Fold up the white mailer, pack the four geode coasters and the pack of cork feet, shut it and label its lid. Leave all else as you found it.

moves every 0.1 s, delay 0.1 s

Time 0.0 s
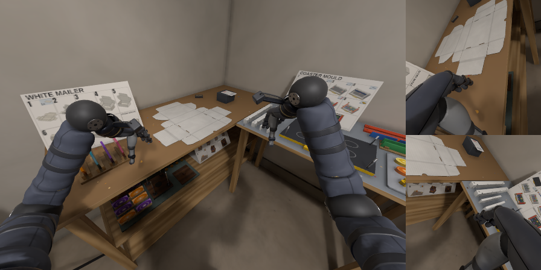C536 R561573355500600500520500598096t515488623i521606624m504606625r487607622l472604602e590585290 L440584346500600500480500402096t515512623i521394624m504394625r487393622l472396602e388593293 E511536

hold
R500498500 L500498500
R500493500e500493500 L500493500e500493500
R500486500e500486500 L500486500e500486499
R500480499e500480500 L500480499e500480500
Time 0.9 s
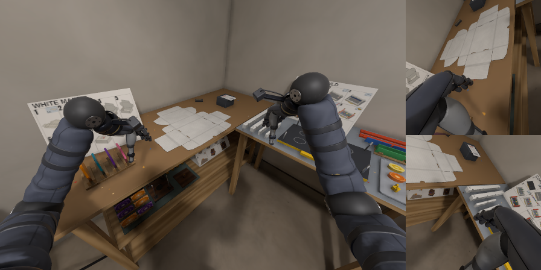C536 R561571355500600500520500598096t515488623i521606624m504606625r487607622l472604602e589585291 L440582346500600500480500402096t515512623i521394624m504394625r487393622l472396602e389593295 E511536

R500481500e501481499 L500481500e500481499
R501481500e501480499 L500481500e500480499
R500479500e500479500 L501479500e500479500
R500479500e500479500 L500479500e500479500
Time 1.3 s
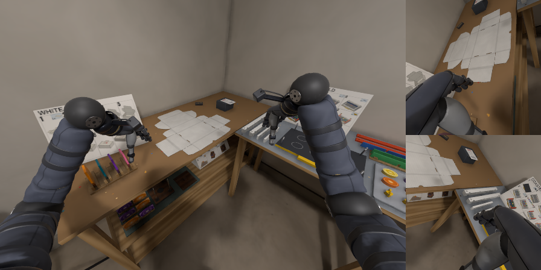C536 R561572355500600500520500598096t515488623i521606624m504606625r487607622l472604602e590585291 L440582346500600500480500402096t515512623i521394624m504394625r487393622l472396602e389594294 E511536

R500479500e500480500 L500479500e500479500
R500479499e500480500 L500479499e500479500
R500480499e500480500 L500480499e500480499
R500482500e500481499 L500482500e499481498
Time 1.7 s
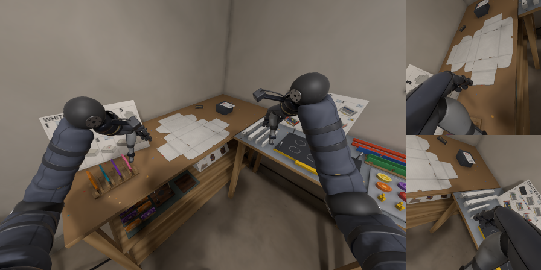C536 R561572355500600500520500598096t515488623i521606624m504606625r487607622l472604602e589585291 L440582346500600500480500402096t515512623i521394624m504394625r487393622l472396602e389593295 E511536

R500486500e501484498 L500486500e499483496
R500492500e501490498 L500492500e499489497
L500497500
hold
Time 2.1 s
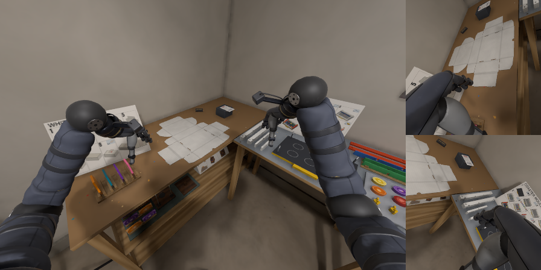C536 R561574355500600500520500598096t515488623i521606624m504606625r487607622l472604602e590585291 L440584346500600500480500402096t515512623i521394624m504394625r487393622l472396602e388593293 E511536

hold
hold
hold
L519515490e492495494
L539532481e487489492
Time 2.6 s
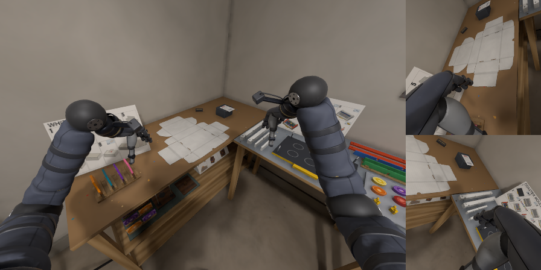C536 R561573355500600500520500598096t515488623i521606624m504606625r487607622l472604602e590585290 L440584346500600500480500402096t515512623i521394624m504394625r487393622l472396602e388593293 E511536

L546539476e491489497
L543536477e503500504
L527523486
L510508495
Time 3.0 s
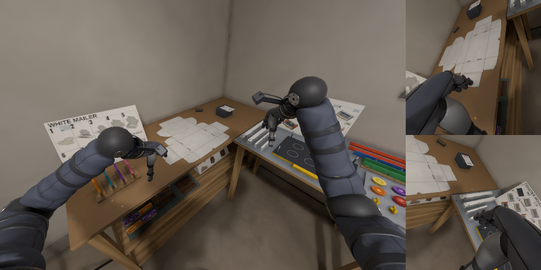C536 R561574355500600500520500598096t515488623i521606624m504606625r487607622l472604602e590585291 L457599337499600500480500402096t515512623i521394624m504394625r487393622l472396602e386591293 E511536

hold
hold
L500499500
hold
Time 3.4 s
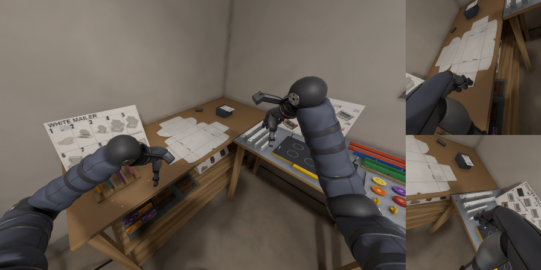C536 R561574355500600500520500598096t515488623i521606624m504606625r487607622l472604602e590585290 L460601336500600500480500402096t515512623i521394624m504394625r487393622l472396602e387592293 E511536

B502500499
B508500495
B516500490
B525500485
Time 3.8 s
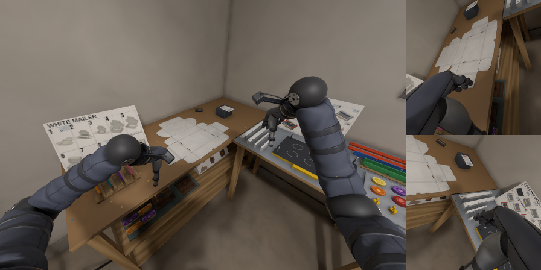C536 R561573356500600500520500598096t515488623i521606624m504606625r487607622l472604602e590585291 L460601336500600500480500402096t515512623i521394624m504394625r487393622l472396602e387592294 E511536

B533499480
R502502502 B540499474
R502501501 B547499471
L501500501 B554498468
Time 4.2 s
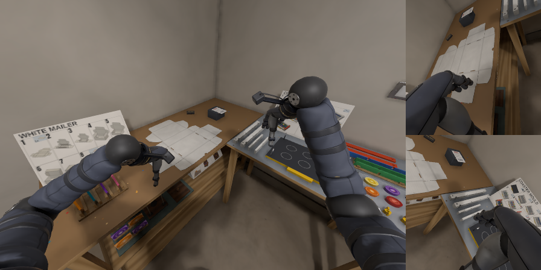C536 R561573355500600500520500598096t515488623i521606624m504606625r487607622l472604602e590585290 L460601336500600500480500402096t515512623i521394624m504394625r487393622l472396602e387592293 E511536

B559498464
R502501502 L502501502 B563498462
B567498460
B570497458
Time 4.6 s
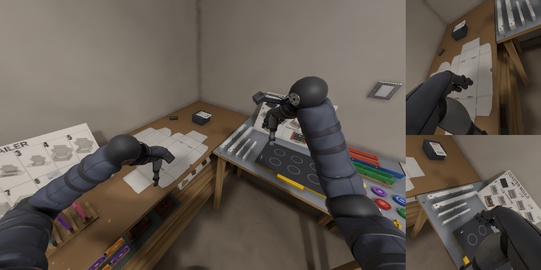C536 R561574355500600500520500598096t515488623i521606624m504606625r487607622l472604602e590585290 L460601336500600500480500402096t515512623i521394624m504394625r487393622l472396602e387592293 E511536

B571497457
B571497457
B570497458
B568497459
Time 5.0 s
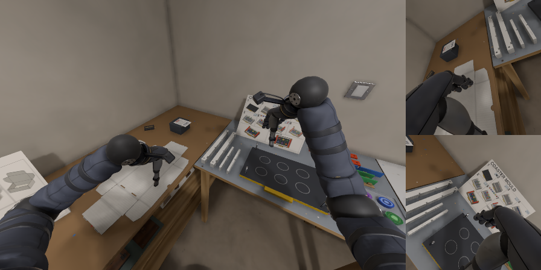C536 R561574355500600500520500598096t515488623i521606624m504606625r487607622l472604602e590585290 L460601336500600500480500402096t515512623i521394624m504394625r487393622l472396602e387592293 E511536

B565497461
B561498464
B557498467
B551498470
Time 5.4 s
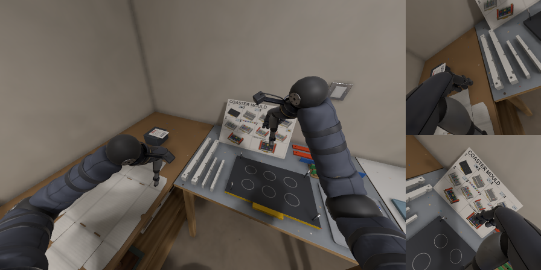C536 R561574355500600500520500598096t515488623i521606624m504606625r487607622l472604602e590585290 L460601336500600500480500402096t515512623i521394624m504394625r487393622l472396602e387592293 E511536

B544499473
B537499479
B529499483
R498498498 L498499498 B521499487
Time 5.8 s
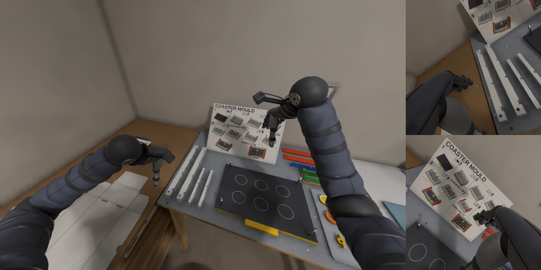C536 R561574355500600500520500598096t515488623i521606624m504606625r487607622l472604602e590585290 L460601336500600500480500402096t515512623i521394624m504394625r487393622l472396602e387592293 E511536

B512500493
B504500498
B500500505
B500500512
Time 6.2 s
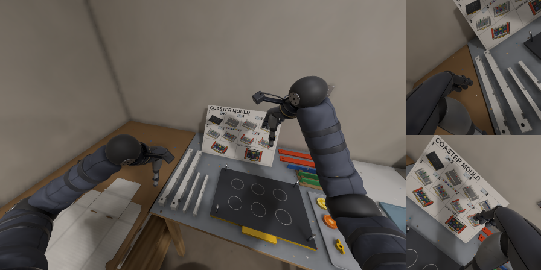C536 R561574355500600500520500598096t515488623i521606624m504606625r487607622l472604602e589585290 L460601336500600500480500402096t515512623i521394624m504394625r487393622l472396602e387592292 E511536

R500500500 B500500521
B500500530
R499501501 L499500500 B500500538
R498499500 B500500546
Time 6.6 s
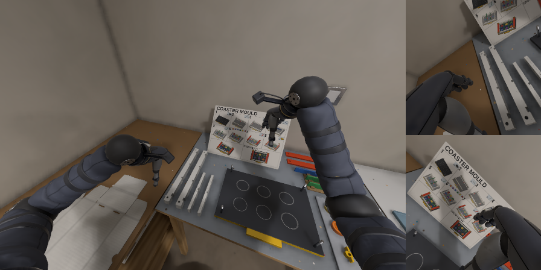C536 R561574355500600500520500598096t515488623i521606624m504606625r487607622l472604602e589585290 L460601336500600500480500402096t515512623i521394624m504394625r487393622l472396602e387592293 E511536

R498499499 B500500553
B500500559
R499500500 L499500500 B500500565
B500500570
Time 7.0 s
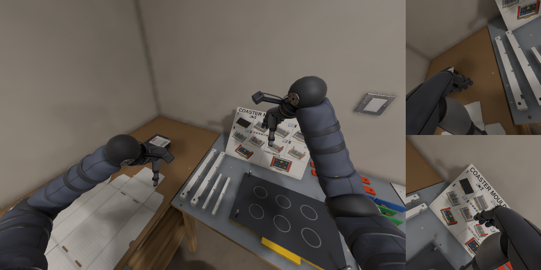C536 R561573356500600500520500598096t515488623i521606624m504606625r487607622l472604602e590585291 L460601336500600500480500402096t515512623i521394624m504394625r487393622l472396602e387592293 E511536

B500500574
B500500578
B500500581
R500500500 B500500582
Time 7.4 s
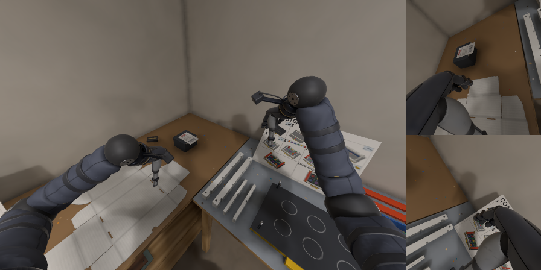C536 R560573356500600500520500598096t515488623i521606624m504606625r487607622l472604602e587585293 L460601336500600500480500402096t515512623i521394624m504394625r487393622l472396602e384592289 E511536

B500500583
B500500584
B500500583
B500500581
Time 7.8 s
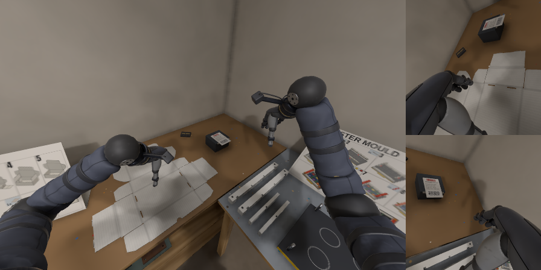C536 R560574356500600500520500598096t515488623i521606624m504606625r487607622l472604602e589585291 L460601336500600500480500402096t515512623i521394624m504394625r487393622l472396602e387592292 E511536

B500500578
B500500575
B500500570
B500500565
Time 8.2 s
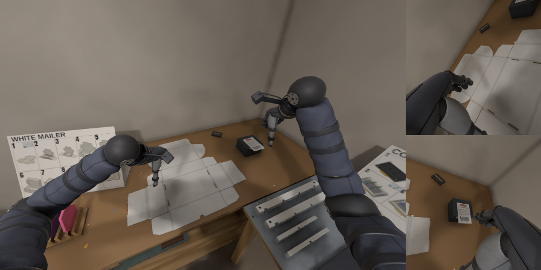C536 R560574356500600500520500598096t515488623i521606624m504606625r487607622l472604602e588585293 L460601336500600500480500402096t515512623i521394624m504394625r487393622l472396602e385592290 E511536

B501500559
B501499553
B500499546
L501500500 B500499538
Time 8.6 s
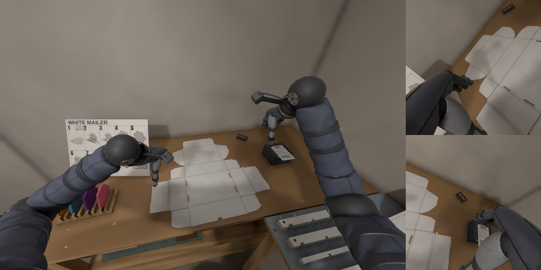C536 R560574356500600500520500598096t515488623i521606624m504606625r487607622l472604602e590585291 L460601336500600500480500402096t515512623i521394624m504394625r487393622l472396602e387592293 E511536

R501499499 B500499530
R502500499 B500499522
B500500514
R502500499 L502500500
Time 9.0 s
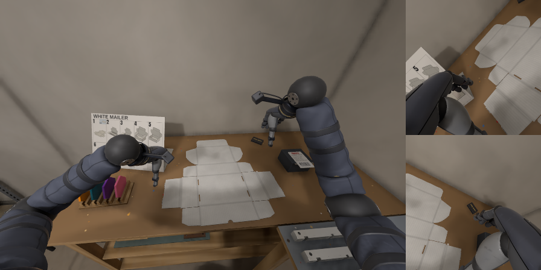C536 R561573356500600500520500598096t515488623i521606624m504606625r487607622l472604602e590585291 L460601336500600500480500402096t515512623i521394624m504394625r487393622l472396602e387592293 E511536

hold
hold
hold
hold
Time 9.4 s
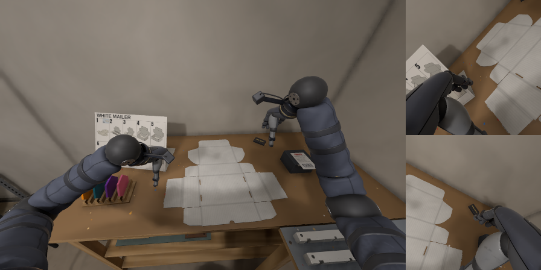C536 R561573355500600500520500598096t515488623i521606624m504606625r487607622l472604602e590585290 L460601336500600500480500402096t515512623i521394624m504394625r487393622l472396602e387592293 E511536

E499502
E489517
E473541
E460560
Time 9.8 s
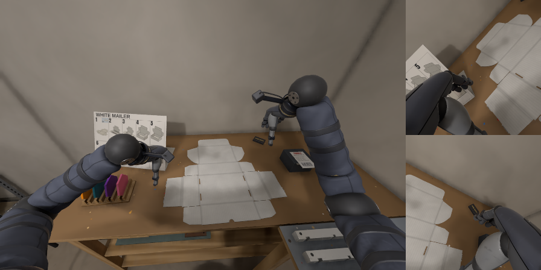C537 R560573356500600500519500598096t515488623i521606624m504606625r487607622l472604602e589585291 L459601336500600500481500402096t515512623i521394624m504394625r487393622l472396602e386592292 E510537

E461560
E474541
hold
hold
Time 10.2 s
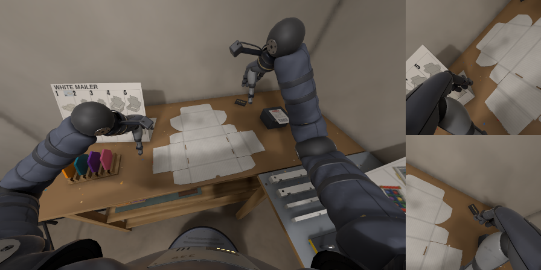C551 R539568368500600500503500600096t515488623i521606624m504606625r487607622l472604602e578580309 L443596331500600500497500400096t515512623i521394624m504394625r487393622l472396602e378587277 E501551

hold
hold
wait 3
Li499500500m500510500r500504501
Li497500500m500534493r500524499l501512505
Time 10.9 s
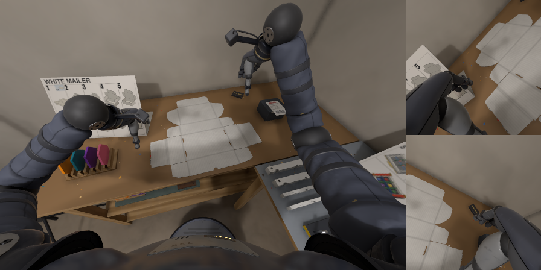C552 R537568368500600500502500600096t515488623i521606624m504606625r487607622l472604602e577580309 L442596331500600500498500400096t515512623i521394624m504394625r487393622l472396602e377587276 E501552

Li495500500m501554471r501558481l505543504
Li495500500m502547457r502558455l507562480
Lm502525463r503535451l505548456
Ll503520459
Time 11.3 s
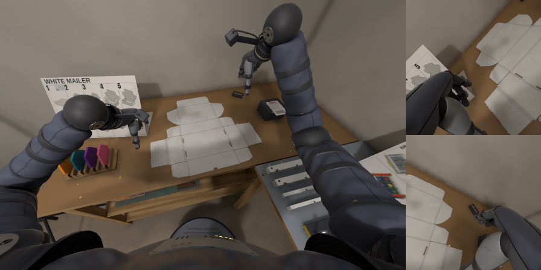C552 R537568368500600500502500600096t515488623i521606624m504606625r487607622l472604602e577580309 L442596331500600500498500400075t515512623i516395624m505449597r489451601l476442604e377587276 E501552

Lm500502493
Lm500500495l500499492
Lm500500496r500500498
Lr500500498
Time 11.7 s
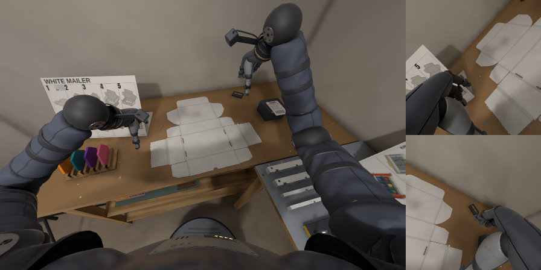C552 R537568368500600500502500600096t515488623i521606624m504606625r487607622l472604602e577580309 L442596331500600500498500400072t515512623i515395624m506456577r490460570l479462562e377587276 E501552

Ri499500500m500492500r500498500 Lr500500498
Ri497500500m500470494r500475500l501490505 Lr500500498
Ri495500500m501448474r501445484l504460505 Lr500500498
Ri495500500m502450454r502442458l507438483
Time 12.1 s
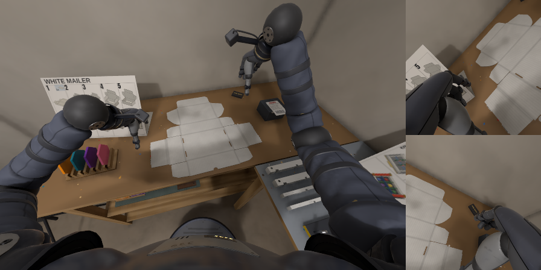C552 R537568368500600500502500600092t515488623i519606624m504583622r487589622l473597606e577580309 L442596331500600500498500400072t515512623i515395624m506457574r490460567l478461560e377587276 E501552

Rm502472458r502464448l506450456
Rr501489464l503478457
Rr501499485l500499478
Rl500500494
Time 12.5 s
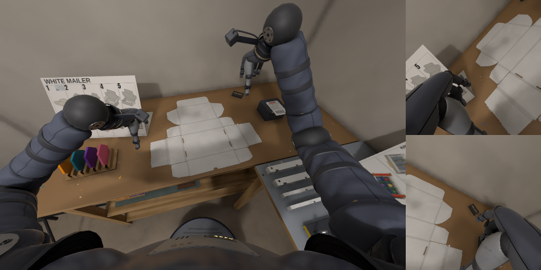C552 R537568368500600500502500600072t515488623i515605624m506544575r490540569l479538565e577580310 L442596331500600500498500400072t515512623i515395624m506457574r490460566l478461560e377587276 E501552

Rl501500498
Rr500500499l501500498
R501502499499498499500
R502506498498494498500l500500498
R503512497497489496500
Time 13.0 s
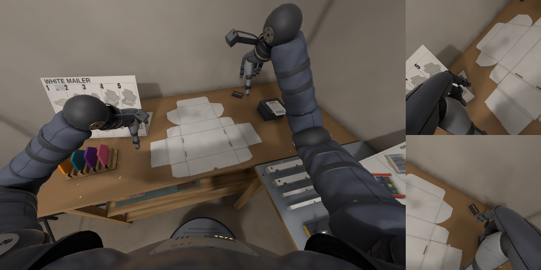C552 R538569368501600499500501600072t515488623i515605624m506544575r490540566l479539561e578580309 L442596331500600500498500400072t515512623i515395624m506457574r490460566l478461560e378587276 E501552

R504517496495484494500l500500499e512502495
R506522493493479492500e517501493
R508527491492474492500e520502491
R509531488491470493500e523504488
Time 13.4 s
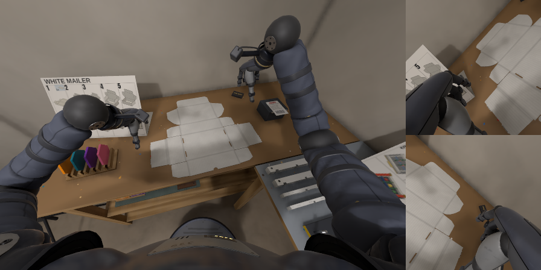C552 R540577365512599492474511596072t515488623i515605624m506544575r490540566l479539560e582581307 L442596331500600500498500400072t515512623i515395624m506457574r490460566l478461560e378587276 E501552

R511533485490467494500e523504487
R513534483490465496500e525503485
R514535481491463499500e527503482
R515533479491462502500e527502481
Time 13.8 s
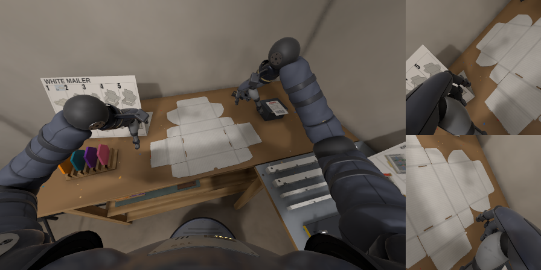C552 R545591359525596488433527569072t515488623i515605624m506544575r490540566l479539560e592582301 L442596331500600500498500400072t515512623i515395624m506457574r490460566l478461560e377587276 E501552

R515532477492463506500e527501480
R515529477494466509500e527500479
R514525477495469511500e525499479
R513521478497472513500e523497479
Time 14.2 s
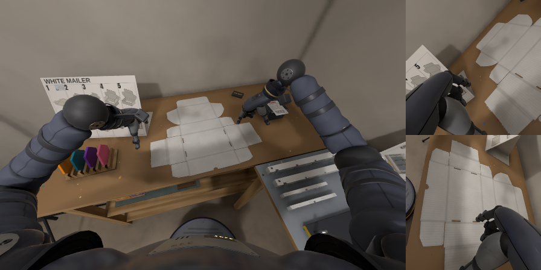C552 R552605349522597492405524522072t515488623i515605624m506544575r490540566l479539560e604582293 L442595331500600500498500400072t515512623i515395624m506457574r490460566l478461560e377587276 E501552

R511518480498476515500e521496480
R510514483499481515500e518496481
R509511485501485514500e516496483
R507508488502488513500e514496485
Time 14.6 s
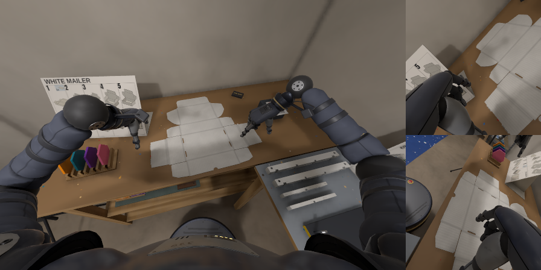C552 R555612341504600495401503489072t515488623i515605624m506544575r490540566l479539560e613581284 L442596331500600500498500400072t515512623i515395624m506457574r490460566l478461560e377587276 E501552

R506506490501491511500e510497488
R504504493501494508500e507497492
R503502496501496505500e505498494
R501500498501498503500
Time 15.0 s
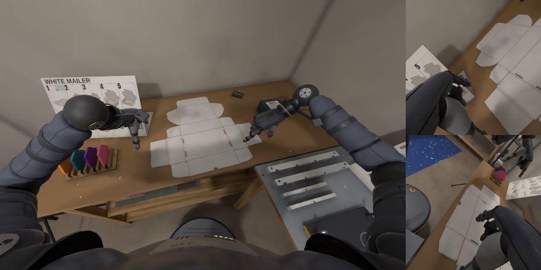C552 R557614337490599497403489476072t515488623i515605624m506544575r490540566l479539560e618580279 L442596331500600500498500400072t515512623i515395624m506457574r490460566l478461560e377587276 E501552

hold
R500500500
hold
hold
hold
R500500500
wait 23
R500504500t500501500i500498501 L501502499500502500500t500499500i500502501
R498527499t500509502i500485502 L507510494501512499500t500491502i500515502
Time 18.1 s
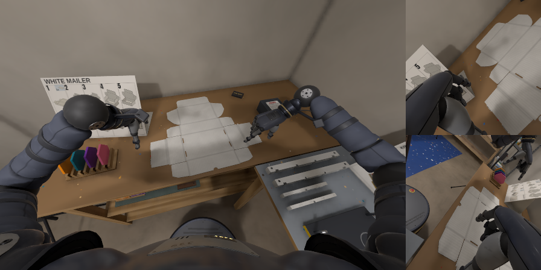C552 R557614337488599497404488475072t515488623i515605624m506544575r490540566l479539560e618580278 L442596331500600500498500400072t515512623i515395624m506457574r490460566l478461560e377587276 E501552

R495551499t500512501i500483499 L514519488502523499500t500488501i500517499
R494562498499500500500t500514499i500487496 L517524486503529498500t500486499i500513496
R495559498t500511495i500490486 L517525486502530498500t500489495i500511486
R497537499t500511489i501489485 L517525486502529498500t500489489i501511485
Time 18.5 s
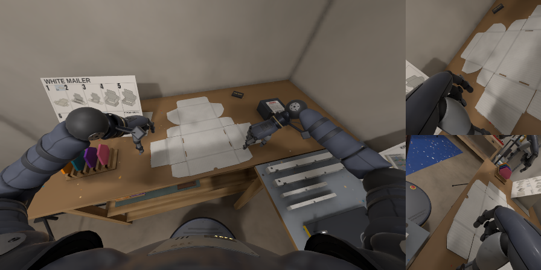C552 R556632337488599496404487475050t515500624i515588623m506544575r490540566l479539560e615586277 L447603327502600502470502405050t515500624i515412623m506457574r490460566l478461560e373587267 E501552

R499513500t500511484i501490488 L517525486503529497500t500489484i501510488
Rt501512487i502491495 L517525485503530497500t501490487i502509495
Rt501511493i500498499 L517525486502530498500t501489493i500502499
Rt500503500i500498500 L517525486502529498500t500497500i500502500
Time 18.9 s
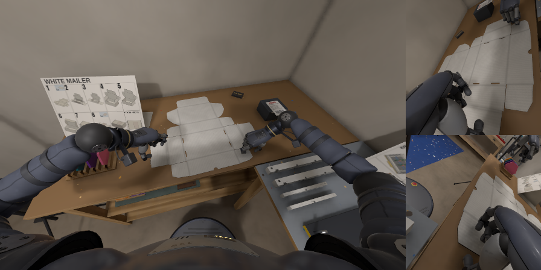C552 R555642336488599496404488475026t516517607i517573608m506544575r490540566l479539560e613590276 L455615320506600504428507431026t516483607i517428608m506457574r490460566l478461560e370586258 E501552

Rt500505499i501492498m500500498r500500498l500501498 L517525486502529497500t500494499i501508498m500500498r500499498l501499498
Rt500502499i500497500m500500499r500501500l500500499 L517527487502527497500t500498499i500502500m500499500r500499500l501500500
Rr500500501 L515532490502523498500m500500501
Rt501505499i501496499m500500499r500500499l500500499 L511542494502515499500t501495498i501504499m500500499r500500499l500500499
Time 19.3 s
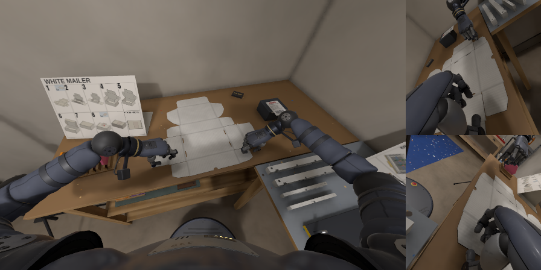C552 R555642336488599496404488475018t516523606i517568607m506544573r490540565l479539559e613590276 L462625315511599503408511462018t516477607i517432607m506456573r490459565l479461559e371589258 E501552

Rt501500500i500501500m500500501r500500501l500500501 L507548498501507500500t500499500i500499500m500501500r500501500l499500500
Rt500499500 L503533499
Rr500500501 L501512499t500502501m500500501r500500501l500500501
L500501499500500500500
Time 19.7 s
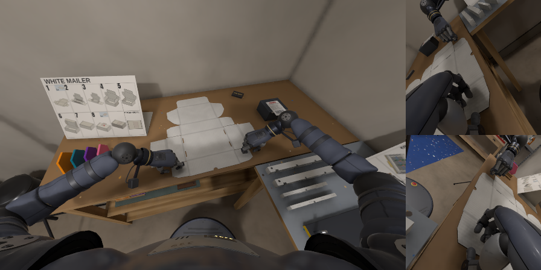C552 R555642336488599496404488475017t517524606i517569607m506544574r490540566l478539560e613590276 L465641313512599503404512475017t517475606i517431607m506457574r490460566l478461559e375596257 E501552

hold
hold
hold
hold
R500508499e500499500 L501507500
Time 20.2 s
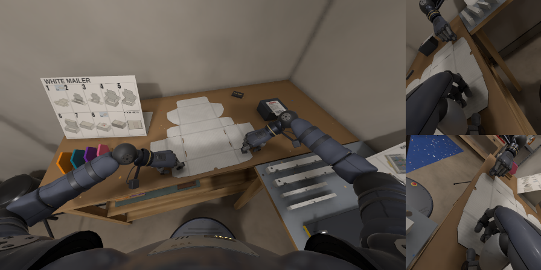C552 R555642336488599496404488475019t517523606i517570607m506544574r490540566l478539560e613590276 L465642313512599503404512475019t517476606i517429607m506457574r490460566l479461560e375596257 E501552

R499514498 L503514500500500499500
R495511498 L507511501
R491504498 L509503502
R492502497t500500501 L507502502
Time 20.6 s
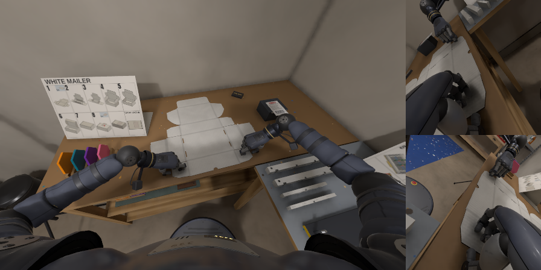C552 R554646336488599497404488476019t517523605i517570607m506544574r490540566l478539560e613591277 L467645314513599503404513475018t517476606i517429607m506457574r490460566l479461560e377598258 E501552

R495501498 L505500502
R495495498 L504494501
R495488498 L505487501
R493480498500500502500t500503499 L506480501t499498499
